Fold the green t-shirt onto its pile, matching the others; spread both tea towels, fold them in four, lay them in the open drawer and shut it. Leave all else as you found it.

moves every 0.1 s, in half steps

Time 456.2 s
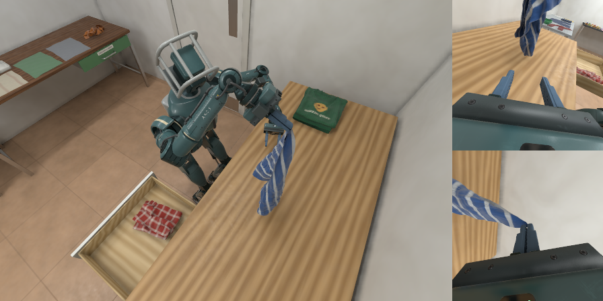C555 R544616346578550462557419510002e454643346 L557738417482534408402500519055e551704539

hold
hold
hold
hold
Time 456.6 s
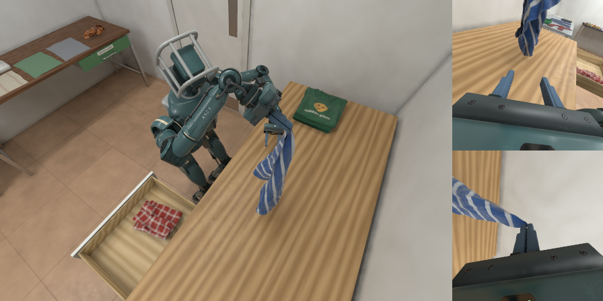C555 R544616346578550462557419510002e454643346 L557738417482534408402500519055e551704539

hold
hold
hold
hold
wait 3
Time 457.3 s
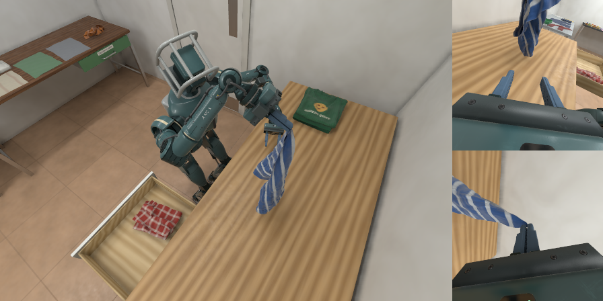C555 R544616346578550462557419510002e454643346 L557738417482534408402500519055e551704539

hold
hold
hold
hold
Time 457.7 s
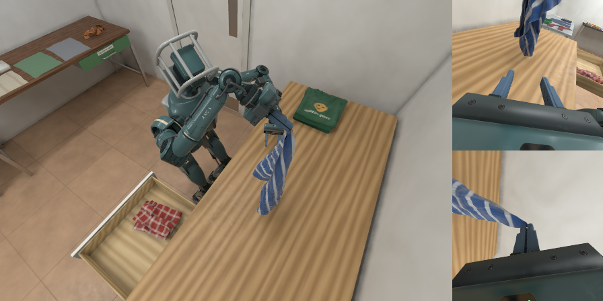C555 R544616346578550462557419510002e454643346 L557738417482534408402500519055e551704539

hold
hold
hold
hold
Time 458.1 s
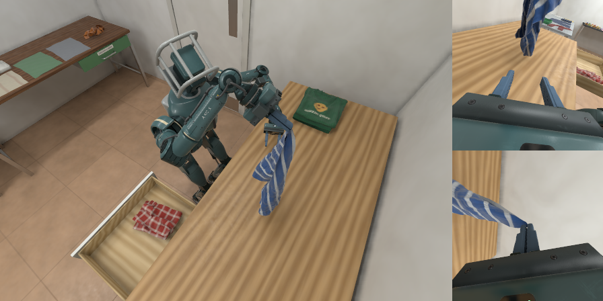C555 R544616346578550462557419510002e454643346 L557738417482534408402500519055e551704539

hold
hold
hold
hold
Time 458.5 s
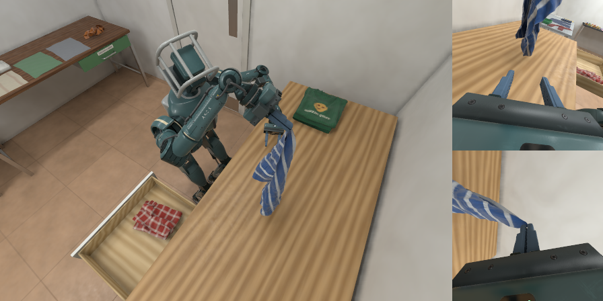C555 R544616346578550462557419510002e454643346 L557738417482534408402500519055e551704539

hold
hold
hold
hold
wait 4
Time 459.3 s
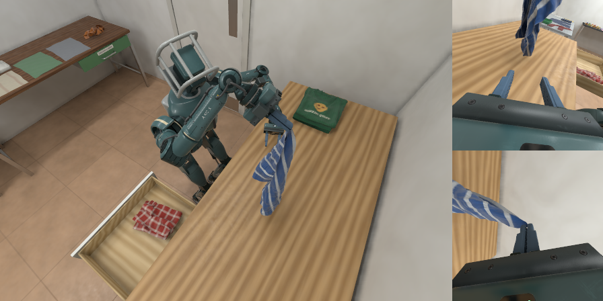C555 R544616346578550462557419510002e454643346 L557738417482534408402500519055e551704539

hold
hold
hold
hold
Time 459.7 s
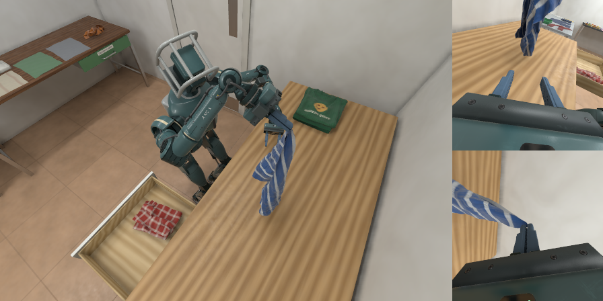C555 R544616346578550462557419510002e454643346 L557738417482534408402500519055e551704539

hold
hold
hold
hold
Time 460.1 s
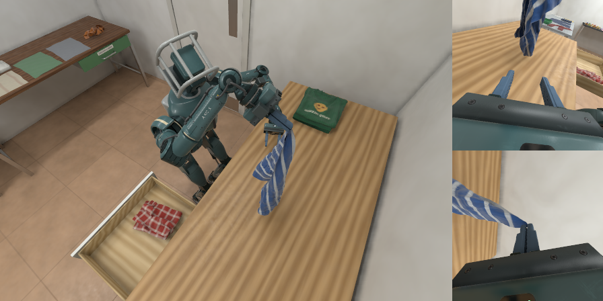C555 R544616346578550462557419510002e454643346 L557738417482534408402500519055e551704539

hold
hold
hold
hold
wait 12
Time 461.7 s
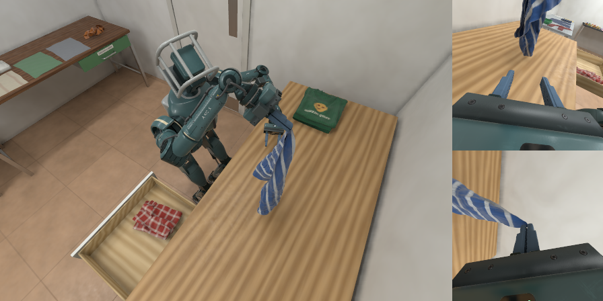C555 R544616346578550462557419510002e454643346 L557738417482534408402500519055e551704539

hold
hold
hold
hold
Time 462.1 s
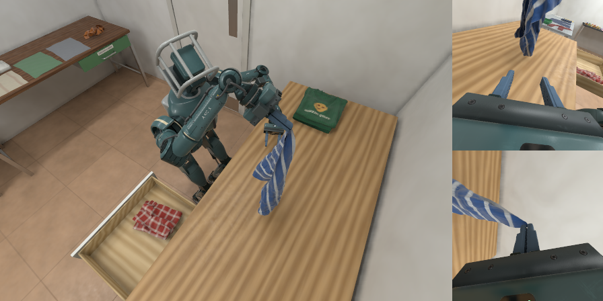C555 R544616346578550462557419510002e454643346 L557738417482534408402500519055e551704539

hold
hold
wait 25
R498498500
R496498502498498502500
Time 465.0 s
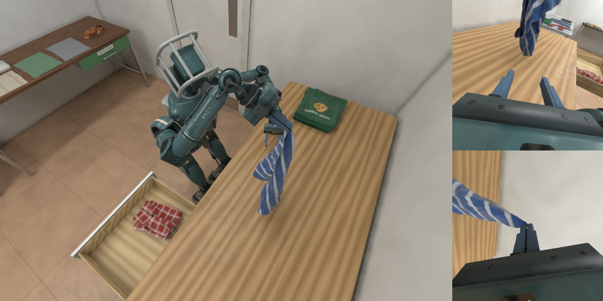C555 R544616346578550462557419510002e454643346 L557738417482534408402500519055e551704539

R496498504494496504500
R498500506490494504500
R498500506488492505500
R496500508486492507500
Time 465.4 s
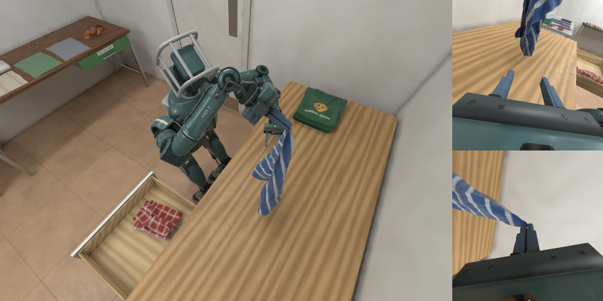C555 R544616347578550462559422519002e453643346 L557738417482534408402500519055e551704539

R494500510484490509500
R495500512482488509500
R494500510480488509500
R494500510480488509500
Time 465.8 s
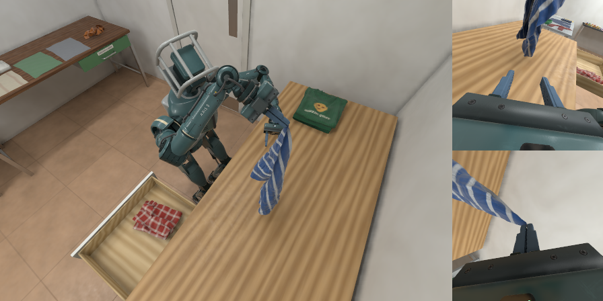C555 R542616350578550462562429533002e453642346 L557738417482534408402500519055e551704539

R495500512480488511500
R495500512480486511500
R495500512480486511500
R494498510480488509500
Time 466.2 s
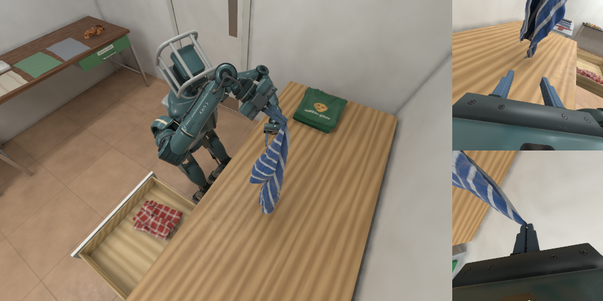C555 R541616352578550462563438547002e452642346 L557738417482534408402500519055e551704539

R494498510482490507500
R496500510486490507500
R496500506488492507500
R496500506490494504500e492492502
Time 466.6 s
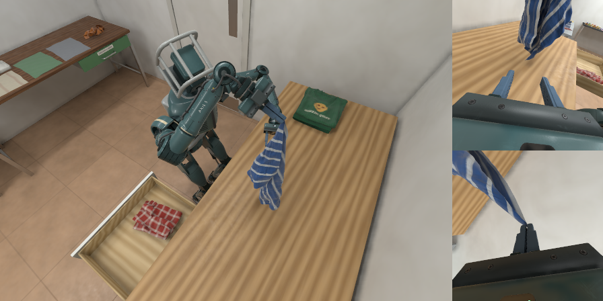C555 R540616354578550462562448558002e452641347 L557738417482534408402500519055e551704539

R498500506492496504500
R498498502496496502500
R500500500
hold
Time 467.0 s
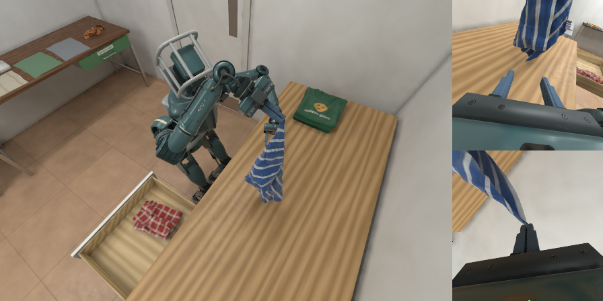C555 R540616354578550462562450561002e451640347 L557738417482534408402500519055e551704539

hold
hold
hold
hold
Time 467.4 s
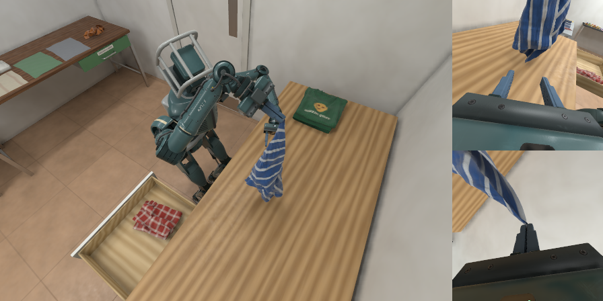C555 R540616354578550462562450561002e451640347 L557738417482534408402500519055e551704539

hold
hold
hold
hold
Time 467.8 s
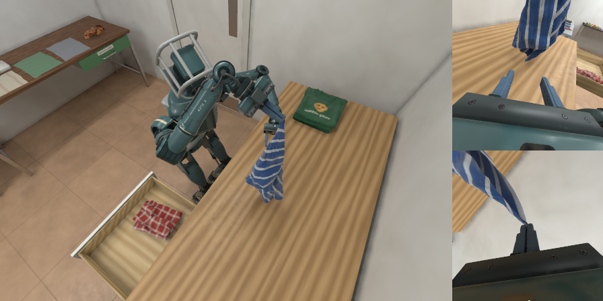C555 R540616354578550462562450561002e451640347 L557738417482534408402500519055e551704539

hold
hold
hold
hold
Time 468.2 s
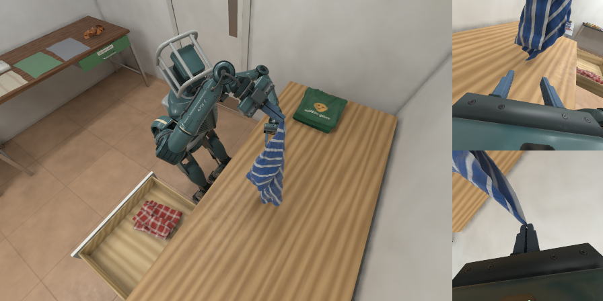C555 R540616354578550462562450561002e451640347 L557738417482534408402500519055e551704539

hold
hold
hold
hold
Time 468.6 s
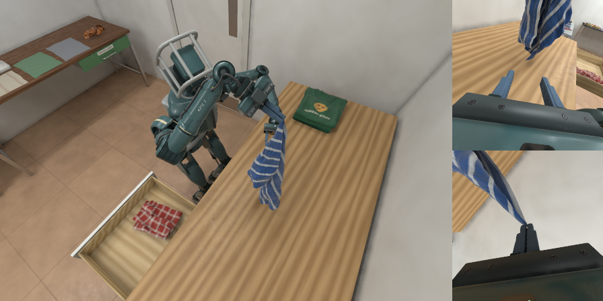C555 R540616354578550462562450561002e451640347 L557738417482534408402500519055e551704539

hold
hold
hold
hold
